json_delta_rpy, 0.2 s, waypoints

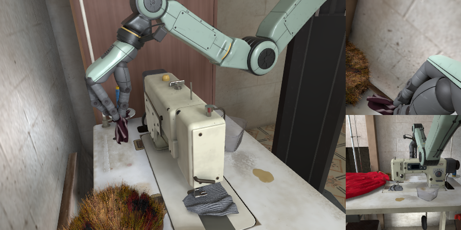R 632 -439 210, -3 4 -100, 76 -65 -5, 0, tips 18 44 150, 27 60 150, 5 60 150, -16 58 146. Camera 1022 -60 449, -78 -44 -44, -47 88 -5

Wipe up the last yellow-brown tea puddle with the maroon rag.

{"arm": {"position": {"x": 7.5, "y": 25.9, "z": 44.6}, "rotation": {"roll": -3.1, "pitch": -4.5, "yaw": 3.1}, "thumb": {"thumb_x": 2.0, "thumb_y": 16.2, "thumb_z": -5.2}, "index": {"index_x": -0.6, "index_y": -8.2, "index_z": -2.9}, "middle": {"middle_x": 0.2, "middle_y": -2.2, "middle_z": -1.0}}}
